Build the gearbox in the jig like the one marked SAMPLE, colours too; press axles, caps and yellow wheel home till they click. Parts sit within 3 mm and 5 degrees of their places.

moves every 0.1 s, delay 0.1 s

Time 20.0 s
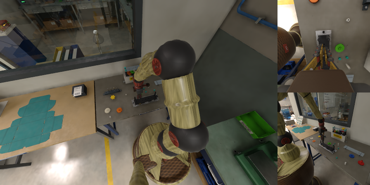C559 R500699358501600500474500596004e524546297

hold
hold
hold
R501498499
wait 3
R501501500
R499507501
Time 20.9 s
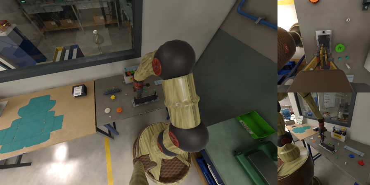C559 R500699358501600500474500596004e523547297

R499512501
R500514500
R501513499
R501510499
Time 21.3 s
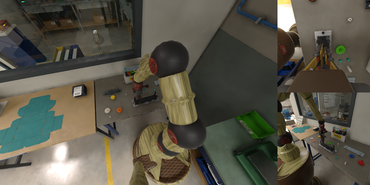C559 R499705358501600500474500596004e522550302

R501507500
R501506500
R501506499
R501506499
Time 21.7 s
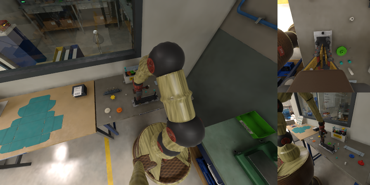C559 R499708359501600500474500596004e520551304

R502507499
hold
hold
R501506499
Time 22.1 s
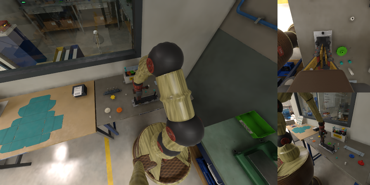C558 R499709359501600500474500596004e520552306

R501506498500500501500
hold
hold
hold
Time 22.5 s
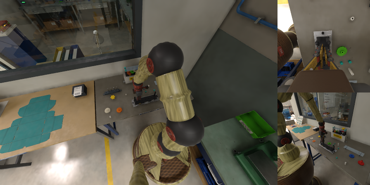C559 R499709359501600500474500597004e520552305

hold
hold
R502506498
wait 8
R501504498
R502503498
R502502498
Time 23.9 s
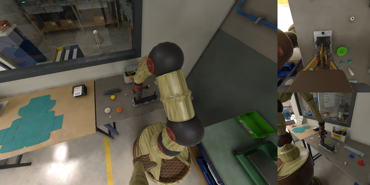C559 R499708359501600500474500596004e520552305

hold
R501501497
hold
R500501499
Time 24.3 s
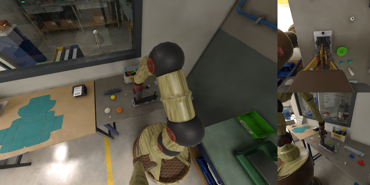C559 R499708358500600501474500596004e520551304

hold
R501502500
hold
R502501500
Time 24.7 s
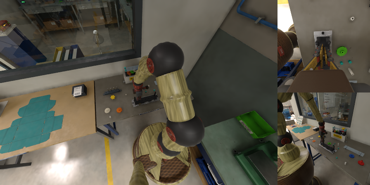C559 R499709359500600500474500596004e520552305

hold
R502500500
R502499499
R501500499
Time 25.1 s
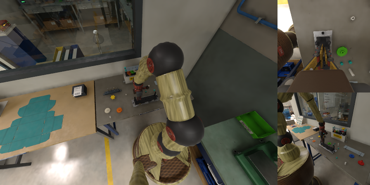C559 R499709358500600500474500596004e521552304

R501501499
R501503500501500501500
R501504500
R501505500501500501500
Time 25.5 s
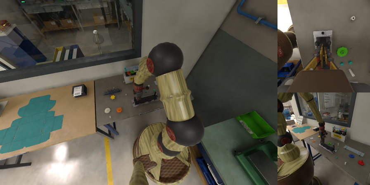C559 R499711358499600501474499597004e521553305

R501505500
R501506500501499502500
hold
R501507499500500501500
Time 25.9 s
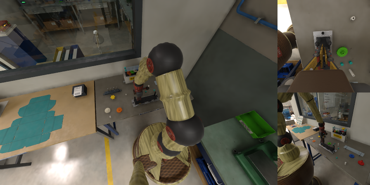C558 R499711359498600501473498596004e520553306

hold
R501506498
R501506498500500500500
R501499500
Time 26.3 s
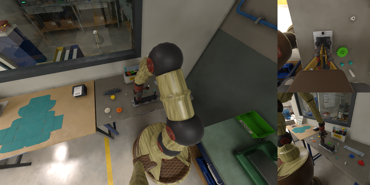C559 R499711359499600501474498596004e520553306

hold
hold
hold
hold
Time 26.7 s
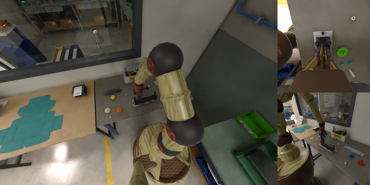C559 R499711359499600501474499596004e521553305

R501498500
R501498499501500500514
hold
R501498500500500501500
hold
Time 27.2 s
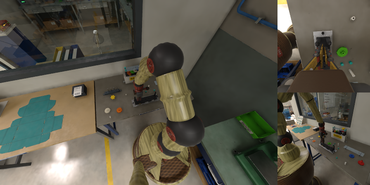C559 R499711358499600501474499596004e521552305

hold
hold
hold
hold
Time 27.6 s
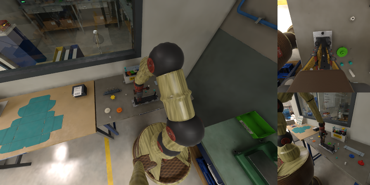C559 R499711358498600501474499596020e521552305

R501497499
R501489499
R502478499
R502466499
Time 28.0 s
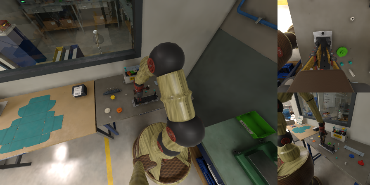C559 R499706358498600501474498596020e522550301

R501457499
R494454501
R485456504
R474462509499500499500
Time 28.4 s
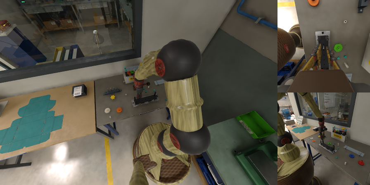C559 R496688360498600502474498596020e525543291

R464468512
R457476514
R455481514
R454486515
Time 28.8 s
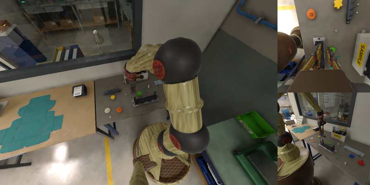C559 R478677365499600501474499596020e520543292

R453490515
R452494515
R452496515
R452500515
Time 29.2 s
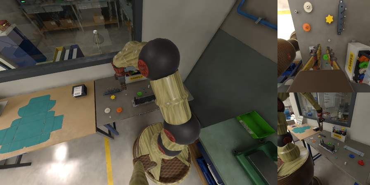C559 R457674372500600500474500596020e509547299

R452504515
R453508515
R454511515501500500500
R456517514
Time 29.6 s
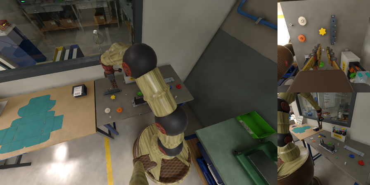C559 R439677378500600500474500596020e496557308

R458523514
R464530512
R471537510
R480541507
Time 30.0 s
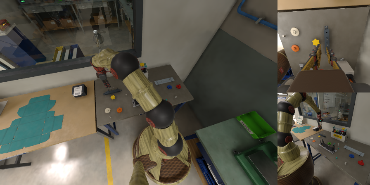C559 R422689384501600500474500596020e484571316

R490543504
R497538501
R501530500
R502519500
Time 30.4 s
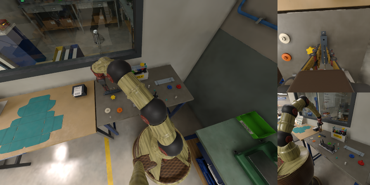C559 R417706386500600500474500596020e479581320

R502512499
R502504500
hold
hold
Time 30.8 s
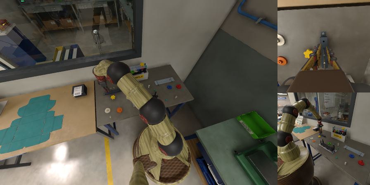C559 R417711386500600501474499596020e478583321

R501498499
R501498499500500500480
hold
hold
hold
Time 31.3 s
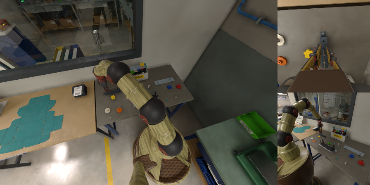C559 R417711386500600501474499596020e478583321

hold
hold
hold
hold
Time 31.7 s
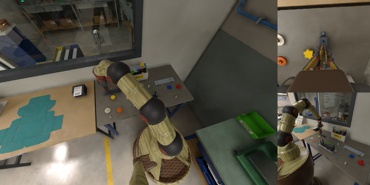C559 R417711386500600501474499596005e478583321

hold
hold
hold
hold
R501488499
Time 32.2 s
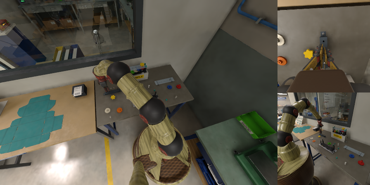C559 R417711386500600501474499596004e478583321

R502476499
R503461499
R507453497
R517451494
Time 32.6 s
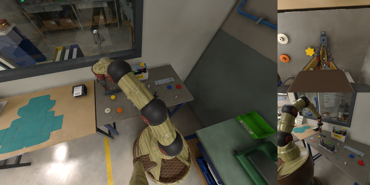C559 R418700386499600501474499596004e482574317

R530457491
R541468489
R549478487
R553487486
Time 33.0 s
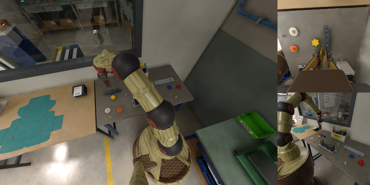C559 R434683381499600502474498596004e494560310

R554492485
R554497485499500499500
R554501485
R554504485
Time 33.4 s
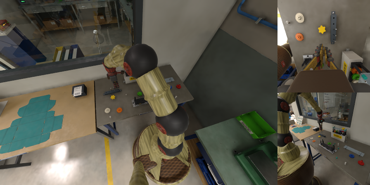C559 R453682376499600501474499596004e507551304

R554506485
R553508485
R553511485
R553512485
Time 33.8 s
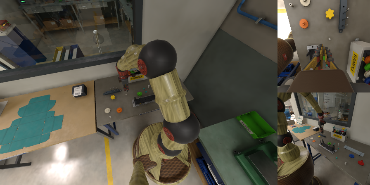C559 R476685370499600501474499596004e517547298

R552514485499500499500
R550515486
R547517487
R539518489
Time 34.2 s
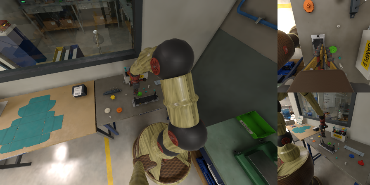C559 R499693363499600500474500596004e525546296

R530517492
R517514495
R507510498
R502504499
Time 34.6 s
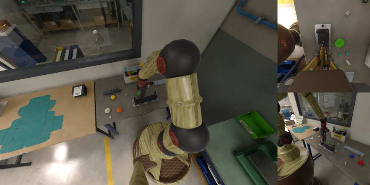C559 R507699361500600500474500596004e526547299

R501500499
hold
hold
hold
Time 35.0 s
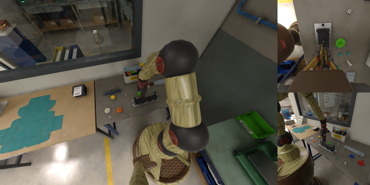C559 R508700361500600500474500596004e527547299

hold
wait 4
R501502500
R501507500
R501509500
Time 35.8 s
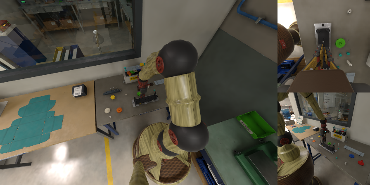C559 R508702361500600500474500596004e526548300

R501509500
R501508500
R501507499
R501506499
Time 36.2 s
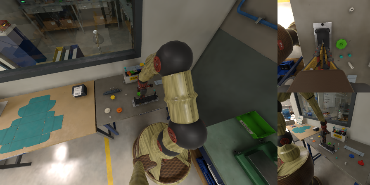C559 R508706361500600500474500596004e525550303

R501505499
R501505499
R501506499
hold
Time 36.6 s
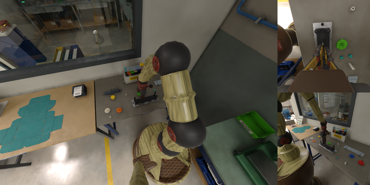C559 R507708361500600500474500596004e525552306

R501503500
R502501499
R502503499
R502504499
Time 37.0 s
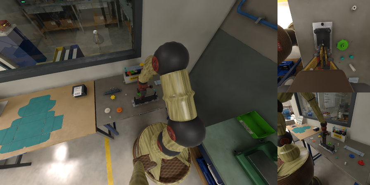C559 R508709361500600500474500596004e525552306

R501505499
hold
hold
R501502499
R501500499500500500514
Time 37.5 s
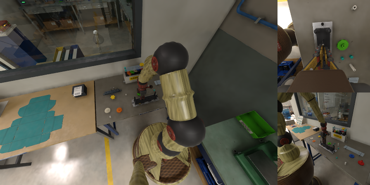C559 R507710362500600500474500597004e524552307

hold
hold
hold
hold
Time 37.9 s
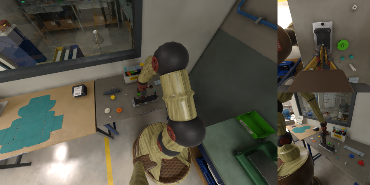C559 R508710361500600500474500597010e524553306

hold
R502496499
R502488499
R501479499
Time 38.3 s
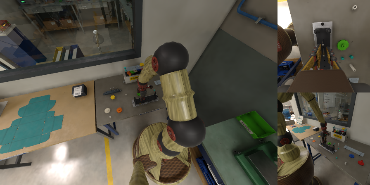C559 R508709361500600500474500597020e525551304

R500472499
R498468500
R488467504
R477468508
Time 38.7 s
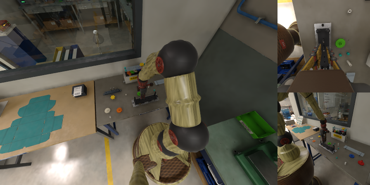C559 R507697361500600501474500597020e526546296

R467471511
R460473513
R456476514
R455478514
